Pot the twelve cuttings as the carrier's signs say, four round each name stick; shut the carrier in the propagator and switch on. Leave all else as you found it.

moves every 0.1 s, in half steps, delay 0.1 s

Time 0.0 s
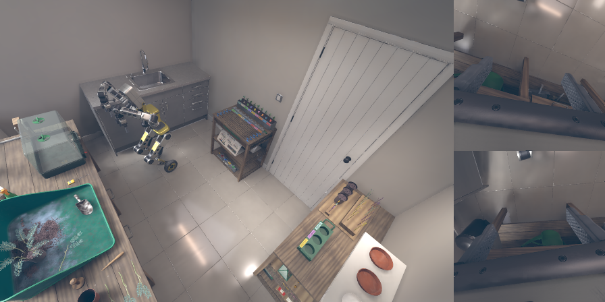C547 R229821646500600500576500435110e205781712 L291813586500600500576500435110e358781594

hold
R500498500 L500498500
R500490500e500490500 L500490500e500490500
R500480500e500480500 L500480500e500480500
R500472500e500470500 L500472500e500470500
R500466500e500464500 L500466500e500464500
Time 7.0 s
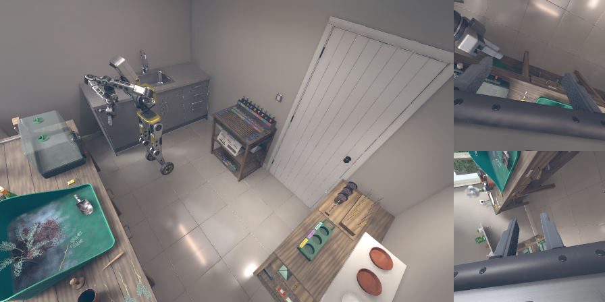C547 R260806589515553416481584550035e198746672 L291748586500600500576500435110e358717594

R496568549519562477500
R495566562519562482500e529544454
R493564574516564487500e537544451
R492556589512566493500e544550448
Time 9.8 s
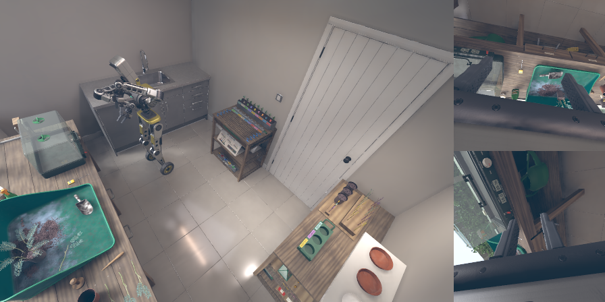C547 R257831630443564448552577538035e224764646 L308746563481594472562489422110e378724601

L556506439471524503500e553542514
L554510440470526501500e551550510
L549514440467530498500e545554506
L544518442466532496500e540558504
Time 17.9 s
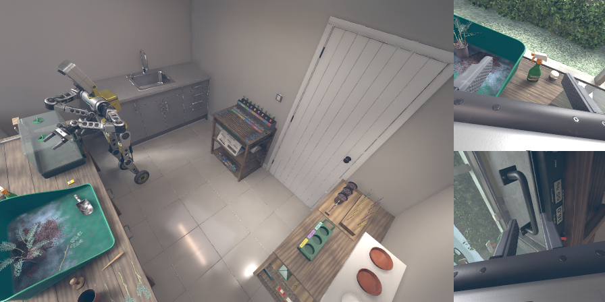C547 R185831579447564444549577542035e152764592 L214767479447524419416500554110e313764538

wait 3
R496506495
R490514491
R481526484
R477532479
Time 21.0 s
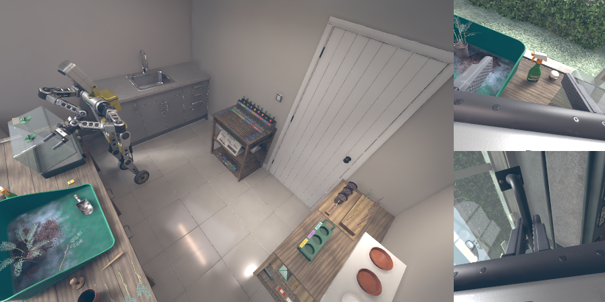C547 R171814566439557444543582537012e146742601 L214767479447524419416500554110e313764538

R448410456492504512500
R447414452493500509500
R443418449493498505500
R440424446493494503500
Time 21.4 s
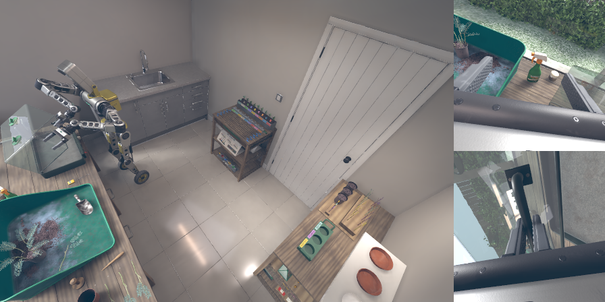C547 R161795558435550443538587532012e140730612 L214767479447524419416500554110e313764538

R439430443493494503500
R436438441495494504500
R433442440495494504500
R432448437493494505500
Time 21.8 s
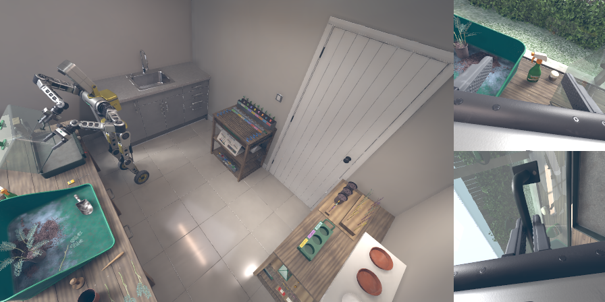C547 R148780546436546439535589530012e131727622 L214767479447524419416500554110e313764538

R429454435493494505500
R429462434495492504500
R426468432495492504500
R425474431495492504500e490518495
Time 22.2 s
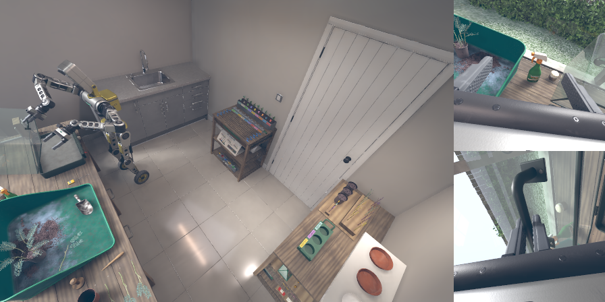C547 R132770533437542434533591527012e126730626 L214767479447525419416500554110e313764538

R425480431493492505500e493520488
R425488431493492505500e495526481
R425494431495492504500e497530475
R429502434497494503500e501534470
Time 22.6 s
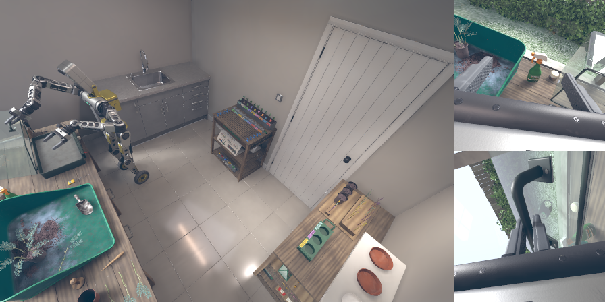C547 R115765518440538430530592524012e124735624 L214767479447525419416500554110e313764538

R433506438495494504500e504534466
R445510448495494504500
R455510457497494503500
R469510469499496503500
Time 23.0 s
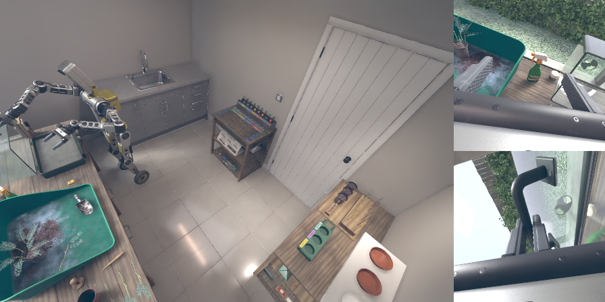C547 R100766505442534426527594522012e125742617 L214767479447525419416500554110e313764538

R478508477
R487506484499498503500
R490504487
R494504490
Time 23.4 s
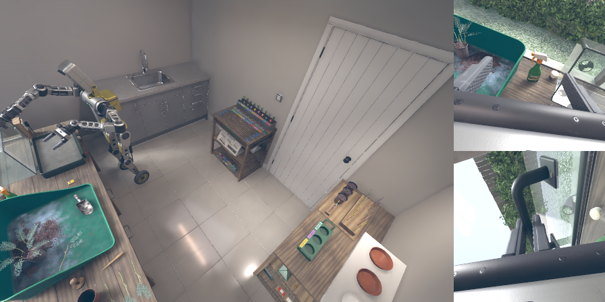C547 R093768499442533425526594521012e126747613 L214767479447525419416500554110e313764538

R494504491500496500500
R498502494
hold
hold
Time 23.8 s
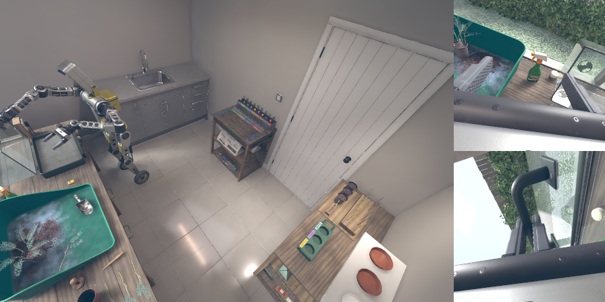C547 R092768498443532425526594521012e127749611 L214767479447525419416500554110e313764538

R502500499501498502518
hold
hold
R500502500500500500500
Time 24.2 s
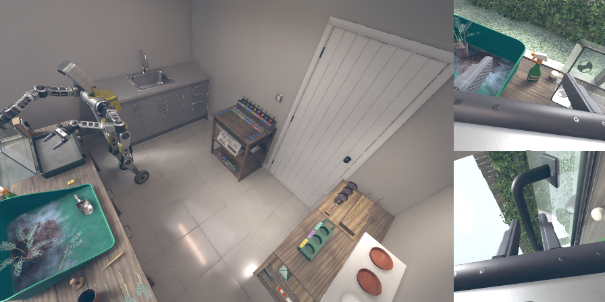C547 R092768497443532424525595521030e127749611 L214767479447525419416500554110e313764538

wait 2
R501500502
R506496510 L496500501
R515490522 L493500505
R529482540 L492500507498500501500
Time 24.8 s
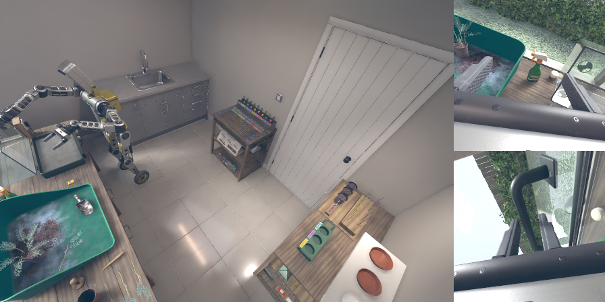C547 R093768498443532424525594521030e126748612 L214767479447525419416500554110e312764538

R541476555501500502500e479458551 L494498507
R542476569504498509500e480452559 L493498505498502501500
R538480573508496516500 L491498506
R524488566515494522500 L490500506
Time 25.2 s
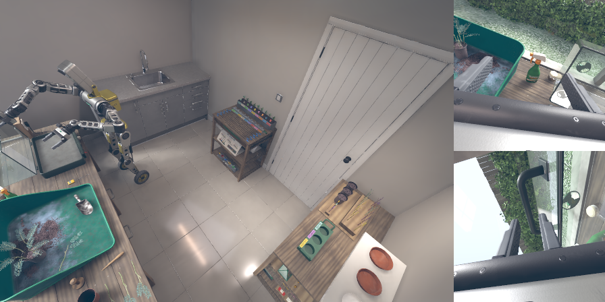C547 R100764509443531424522595522030e122740622 L212767480447523419416500555110e312764537

R512494553517494528500 L488500509499500503500
R502500544518494529500 L487500510497500503500
R500502539519492531500 L482498514496502501500
R497504536519492531500 L478498515496502501500
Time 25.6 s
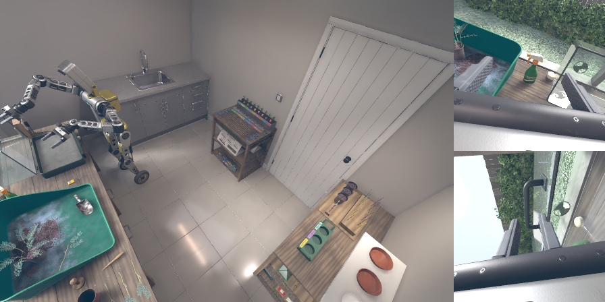C547 R104762521441528425503594533030e119735632 L210767482446522419416499555110e310763536

R497504536518494529500 L478498515497502503500
R497504536518494529500 L480498514497502503500
R499504535519492531500 L480498514496502501500
R499502535517492532500e488502529 L478498515494502502500
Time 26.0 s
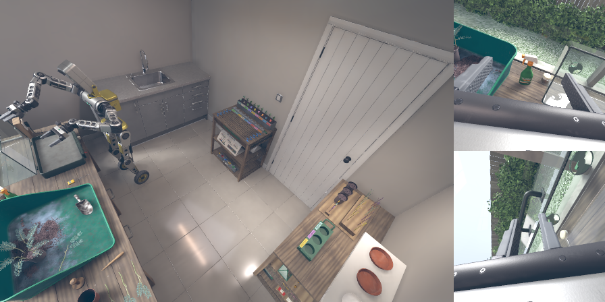C547 R103763529439525425480587546030e118732638 L205766485445519419417499556110e307762534

R497502536516492530500e480512531 L478498515
R497504536518492529500e480514531 L480500514497500503500
R499504535519492531500e486508531 L479498517497502503500
R501504534519492531500e488508530 L479500517496502501500
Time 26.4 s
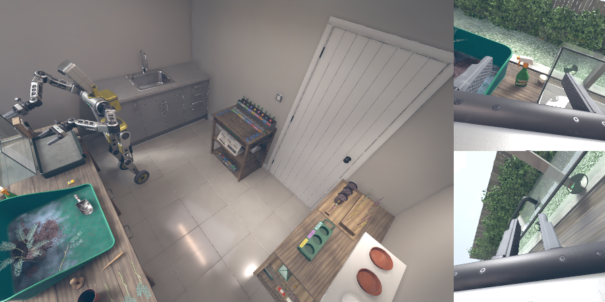C547 R103763537438521424458573554030e115733644 L201766488444515419418500557110e304761532

R499502535516494530500e485514532 L480498514496502501500
R497502536516494530500e483518533 L480500514496502501500
R498504533518492529500e482522535 L480498514496500501500
R498502533518492529500e484522536 L483500511497500503500
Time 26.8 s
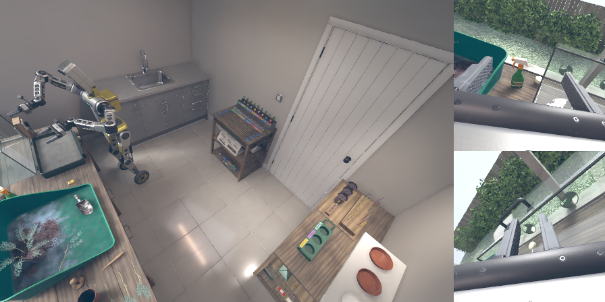C547 R103764544438516423440553560030e112736651 L196766492442512419419500558110e300760530

R499502535517492532500e486522536 L488500509
R499504535517492532500e489516539 L490500508498502501500
R499504535518492529500e491518538 L491498506
R499504535518492529500e491524538 L493500505
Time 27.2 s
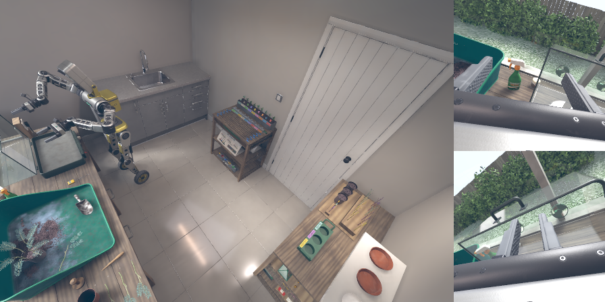C547 R103765552439512422427529561030e109740659 L193766494442510419419500559110e297760529

R500502532516494530500e489526539 L493500505498500501500
R500502528515494526500e490528534 L493498505
R500502522512494519500 L493500505
R499502513506498510500
